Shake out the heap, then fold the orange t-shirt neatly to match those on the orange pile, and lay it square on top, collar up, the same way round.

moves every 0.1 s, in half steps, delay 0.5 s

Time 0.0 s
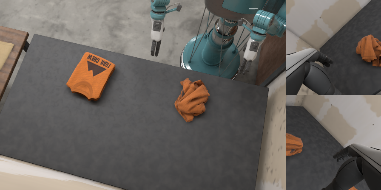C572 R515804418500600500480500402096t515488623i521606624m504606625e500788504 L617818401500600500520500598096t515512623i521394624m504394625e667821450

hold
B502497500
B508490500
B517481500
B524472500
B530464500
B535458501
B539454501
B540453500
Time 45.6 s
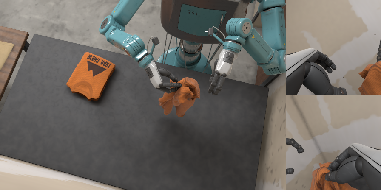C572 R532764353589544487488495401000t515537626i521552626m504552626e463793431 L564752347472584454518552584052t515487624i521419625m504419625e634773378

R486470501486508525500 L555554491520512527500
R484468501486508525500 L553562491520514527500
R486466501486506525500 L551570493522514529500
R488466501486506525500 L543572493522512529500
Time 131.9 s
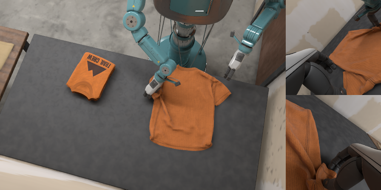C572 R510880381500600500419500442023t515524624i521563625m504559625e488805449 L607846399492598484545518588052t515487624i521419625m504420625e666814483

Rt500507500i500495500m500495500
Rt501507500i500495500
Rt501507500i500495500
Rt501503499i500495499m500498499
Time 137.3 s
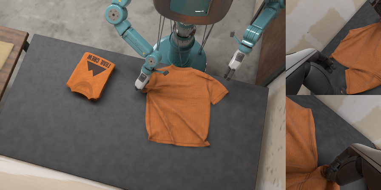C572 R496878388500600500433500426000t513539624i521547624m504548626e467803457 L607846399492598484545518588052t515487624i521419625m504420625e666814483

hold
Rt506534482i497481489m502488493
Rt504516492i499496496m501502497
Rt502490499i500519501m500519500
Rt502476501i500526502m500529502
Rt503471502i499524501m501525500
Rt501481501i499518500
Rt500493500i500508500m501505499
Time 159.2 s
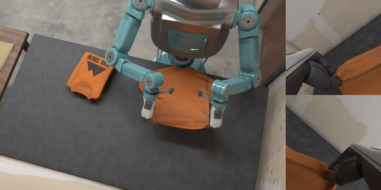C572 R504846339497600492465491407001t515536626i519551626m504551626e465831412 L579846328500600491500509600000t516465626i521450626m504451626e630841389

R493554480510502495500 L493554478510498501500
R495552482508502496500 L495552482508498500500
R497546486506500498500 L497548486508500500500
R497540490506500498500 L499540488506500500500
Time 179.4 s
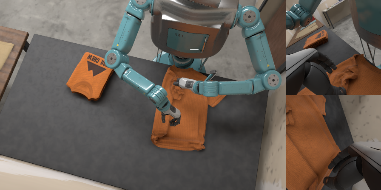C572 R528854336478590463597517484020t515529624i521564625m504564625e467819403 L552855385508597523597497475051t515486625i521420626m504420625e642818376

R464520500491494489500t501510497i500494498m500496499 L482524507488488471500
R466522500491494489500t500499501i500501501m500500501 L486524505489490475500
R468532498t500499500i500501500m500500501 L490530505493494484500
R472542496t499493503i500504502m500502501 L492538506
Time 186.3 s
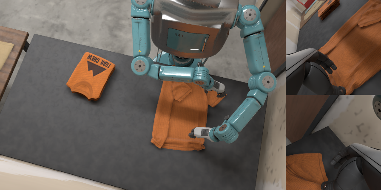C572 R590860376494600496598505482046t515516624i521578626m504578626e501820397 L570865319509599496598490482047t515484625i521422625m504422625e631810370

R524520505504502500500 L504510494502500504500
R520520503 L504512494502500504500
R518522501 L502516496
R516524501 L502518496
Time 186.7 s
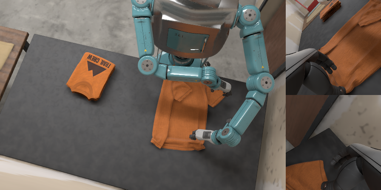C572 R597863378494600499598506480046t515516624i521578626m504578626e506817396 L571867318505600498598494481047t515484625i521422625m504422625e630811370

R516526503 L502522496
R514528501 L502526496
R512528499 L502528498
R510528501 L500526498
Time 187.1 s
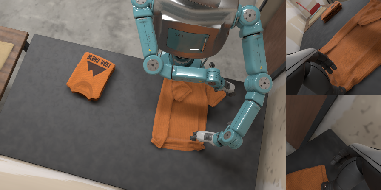C572 R603868379493600502598507479046t515516624i521578626m504578626e512818397 L572869317501600500598499480047t515484625i521422625m504422625e628812370

R506526500 L500524498
R502520500 L500520498
R502514502 L500514500
R500508500 L500508500
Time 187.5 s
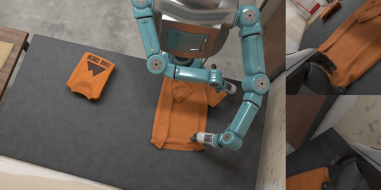C572 R606873380493600502598507479046t515516624i521578626m504578626e515821399 L572874316501600500598499480047t515484625i521422625m504422625e625814370

hold
hold
R498502500t500504500i500496500m500497500 L500504500t500497500i500503500m500502500
R496502502t500506500i500494500m500495500 L498504502t500495500i500505500m500505500
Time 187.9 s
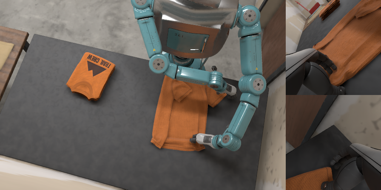C572 R607879380493600501598507479046t515516624i521578626m504578626e517823401 L572879316501600500598499480047t515484625i521422625m504422625e622816370

R494502502m500495500 L496504502500500498500t500495500i500505500
R494502502t500505500i500494500m500495500 L496504500t500495500i500505500m500505500
R494502502t500504500i500493500m500495500 L496504500t500495500i500505500m500504500
R494502502t500504500m500495500 Li500505500m500504500
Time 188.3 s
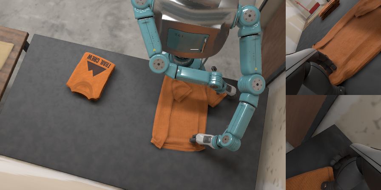C572 R607880380494600501598507479046t515516624i521578626m504578626e518823401 L572880316501600500598499480047t515484625i521422625m504422625e622816370

R494502502t500504500i500493500m500495500 L498504502t500495500i500505500m500504500
R494502502t500504500i500493500m500495500 L496504502t500495500i500505500m500504500
R494502502t500504500i500493500m500495500 L496504502t500495500i500505500m500504501
R494502502t500505500i500493500m500494500 L496504500t500495500i500505500m500504501
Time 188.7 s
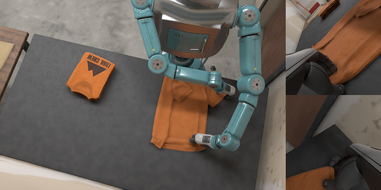C572 R606880380494600501598506479034t515523624i521571626m504571626e516824401 L571880316501600500598499480036t515478625i521427625m504428625e621816370

Rt500505500i500493500m500494500 L496504500t500495500i500505500m500505500
R494502500t500505500i500493500m500494500 L498504500500502498500t500495500i500505500m500505500
R494504500t500505500i500492499m500494500 L498504502t500495500i500505500m500505500
R494504502t500505500i500492499m500494500 L496504502500500498500t500495500i500505500m500505500
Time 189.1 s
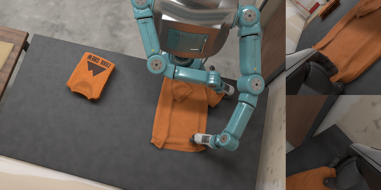C572 R605880381494600501598506479022t515527624i521563626m504565626e515824401 L570880316501600500598499480025t515473625i521433625m504433625e621816370

R494502502t500505500i500493499m500494500 L496506502t499495500i500505500m500505500
R494502502t500505500m500494500 Lt499494500i500505500m500505500
Rt500506500m500494500 L500506500t500494500i500505500m500505500
Rt500503499m500498499 Lt500493499i500506500m500505500
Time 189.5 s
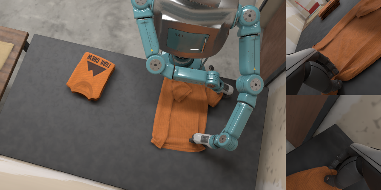C572 R604880381494600501598506479009t515533625i521555626m504558626e514824401 L569880316502600500598498479014t516467625i521439625m504438625e620816370

Rt501510497i499492497m500496498 Lt500491499i500506500m500506500
Rt501517494i498488495m500494496 L502506500t500496499m500506500
Rt502521493i498486494m500493497 Lt500493498i500505498m500502499
Lt501486496i499509497m500504498
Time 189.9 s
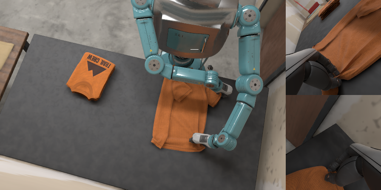C572 R603880381494600501598506479000t515536625i522550626m504551626e512825400 L568880317502600500598498479004t515463626i521444626m504444626e619816370

Lt502479494i498512496m501506497
Ri497488495 Lt502475492i498513495m501507497
hold
Li499515494
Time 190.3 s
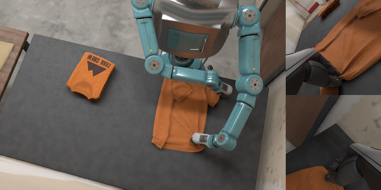C572 R603880381493600501598507479000t515536625i521549625m504548624e512825400 L568880317502600500598498479002t515464626i522448626m504448626e619816370

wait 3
R500492500502500498500 L502500500498500498500
R498478500504500496500 L500494502496500496500
R490460499506498492500 L496484502492502494500
R482448501507496488500 L490474503489502491500e524482497
R474446504509496489500 L486472503487502489500
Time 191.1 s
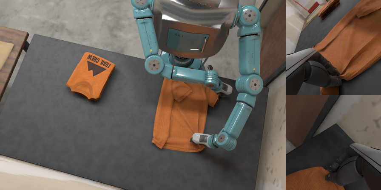C572 R603880381493600501598507479000t514537625i522549625m504547624e512825400 L568880317502600500598498479000t515463626i521447626m505447626e619816370

R466448506509496489500e449486487 L484472505489504489500
R458452505509496489500e439474482 L482476505489504491500
R453456507509496490500e439472486 L480478505489504491500
R470474506506498494500e460484494 L486486505
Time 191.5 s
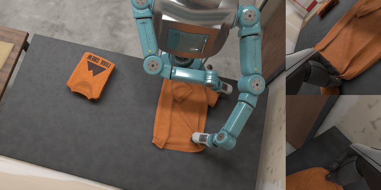C572 R602876381496600504598505480000t514537625i522549625m504547624e510824399 L568878317505600496598494479000t515462626i521447626m505447626e622815370

hold
hold
hold
R500500500
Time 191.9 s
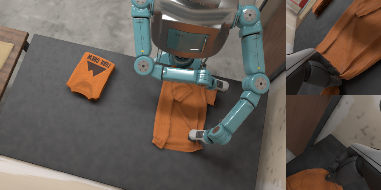C572 R595864383505599510598497483000t514537625i522549625m504547624e499820397 L565873317512598487596485478000t515463626i521447626m505447626e625812369

hold
hold
hold
R496496500 L498500500498500500500
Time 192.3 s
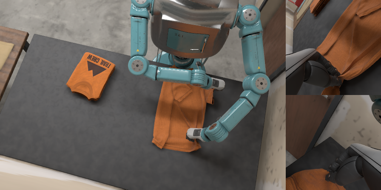C572 R591861384507599512599495484000t514537625i522549625m504547624e494818396 L564871318514598484596482477000t515463626i521447626m505447626e625811369

R474484504502498494500 L492494502494500496500
R449470509505496490500 L484490503490502493500
R435468512507494488500 L478488503487504491500
R431474512509494489500 L476490505487504489500
R429482512509494490500 L474492506489504489500
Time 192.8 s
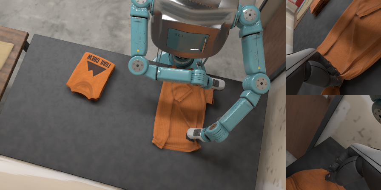C572 R591861384507599512599495484000t514537625i522549625m504547624e494818396 L564871318514598484596482477000t515463626i521447626m505447626e625811369

R429488512509494490500 L472492506489506491500
R429496512509494489500 L474496506489506491500
R429502512511494489500 L474500506489506491500
R431508512511494491500 L474502506487504489500
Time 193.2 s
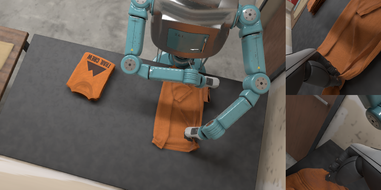C572 R582856385513598515598489486000t514537625i522549625m504547624e483818397 L561869318518596477595477477000t515463626i521447626m505447626e625809368

R433516512509494490500 L474506504487504489500
R439524510509494490500 L476508505489506491500
R443530509511494491500 L480512505489506491500
R451536507511494491500e474514534 L482514505489506491500
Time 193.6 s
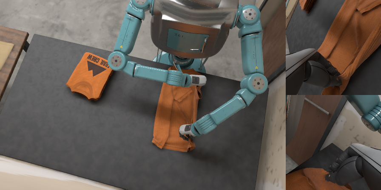C572 R568853388520596521598482489000t514537625i521549625m504547624e468821404 L555867319524592468592468476000t515463626i521447626m505447626e621808368

R457540507509494490500 L484518505489506489500
R464544506509492490500 L488520505489506489500
R472546502509492490500 L490520505489508491500
R484544501508494492500 L492518504490506491500
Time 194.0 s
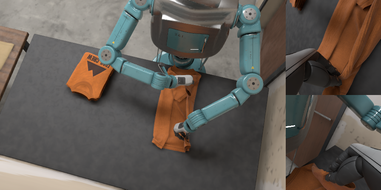C572 R553856391526592528597475492000t514537625i521549625m504547624e457825413 L550868320529586459588459476000t515463626i521447626m505447626e616807367

R492538502506494494500 L496516502492504494500
R498528500504496494500 L498512500494504496500e492498500
R500520500 L500510500496504496500
R500510500
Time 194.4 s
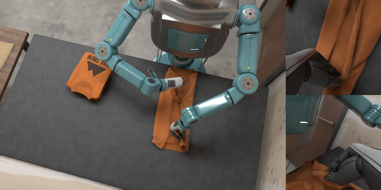C572 R544864393531588536595468495000t514537625i521549625m504547624e453829420 L547872320534580450584450477000t515463626i521447626m505447626e612808368

R500504500
hold
hold
hold
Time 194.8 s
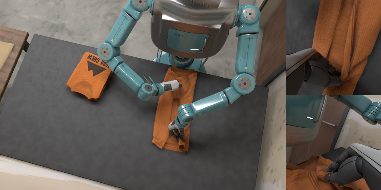C572 R542873393535584542593463497000t514537625i521549625m504547624e456834422 L546875320535575444580445476000t515463626i521447626m505447626e609808368

hold
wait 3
R508502498 L500502500
R514506499 L500504500
R518508499 L500504500
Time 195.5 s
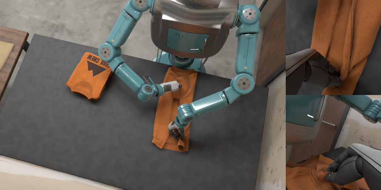C572 R542873393535584542593463497000t514537625i521549625m504547624e456834422 L546875320536575444579444476000t515463626i521447626m505447626e609808368

R518506499 L500504500
R514504499
R510504499 L500502500
hold
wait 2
